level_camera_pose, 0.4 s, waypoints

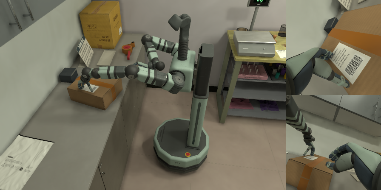R -111 876 1311, -79 52 -33, -61 -67 41, 12, tips 13 27 104, 18 52 105, 3 52 106, -10 53 102. L -446 954 1226, 10 100 -1, 80 -8 -59, 81, tips 13 11 103, 18 -89 104, 3 -90 105, -10 -90 102. Base. Camera 1895, -3 64 76, 100 4 0
R472719578421552467439433541012t500500500i500500500m500500500r500500500 L389739557510600499580492441081t500500500i500500500m500500500r500500500 B500500500

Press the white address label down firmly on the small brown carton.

L390740556511599499580491441081
